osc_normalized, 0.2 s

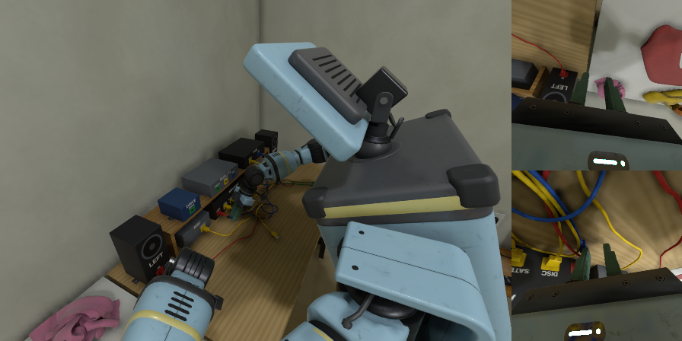R 582 -179 27, 30 40 -87, -80 61 0, 24. L 470 284 140, 50 0 -87, 0 100 0, 28. Base. Camera 111 492 706, 41 -77 -48, -89 -46 -1

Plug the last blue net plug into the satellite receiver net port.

[-0.047, 0.034, -0.001, 0.000, 0.000, 0.000, 0.56, 0.000, 0.000, 0.000, 0.000, 0.000, 0.000, 0.49, 0.000, 0.000, 0.000]
